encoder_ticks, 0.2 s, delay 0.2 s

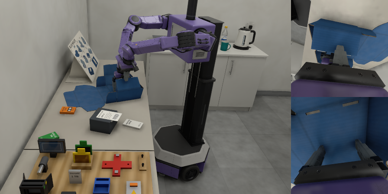R joints 94 3 54 73 -54 -69 -11, 514 6 15, 0 0 -100, -100 -5 0, 94. L joints 109 38 59 97 -49 -68 -20, 521 117 140, 1 -25 -97, 100 5 0, 0. Torso joints 750. Base. Camera 956 1497 793, -34 -81 -47, -93 36 6
3123,2084,2668,2876,1429,1267,1927,94,3284,2482,2723,3154,1494,1271,1825,0,750,0,0,2048

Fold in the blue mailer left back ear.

3114,2079,2665,2867,1424,1273,1924,94,3317,2450,2721,3133,1531,1222,1851,0,750,0,0,2048
